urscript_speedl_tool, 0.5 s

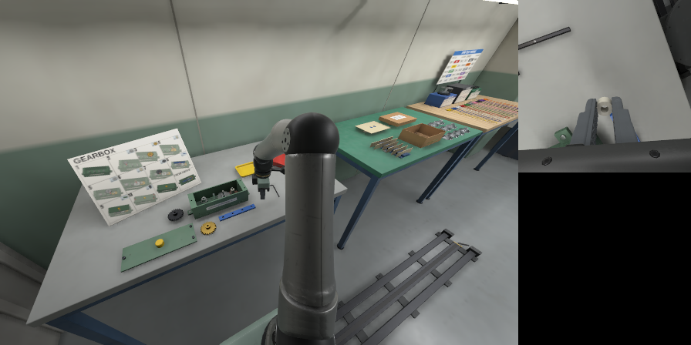R 15 591 582, 0 100 0, 7 0 -100, 16. Base. Camera 651, 0 62 78, 100 0 0

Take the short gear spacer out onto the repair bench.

speedl(in_tool([0.001, 0.000, 0.081, 0.00, 0.00, 0.00]), a=5)
rq_move(254)
set_base([0.000, 0.000, 0.000])
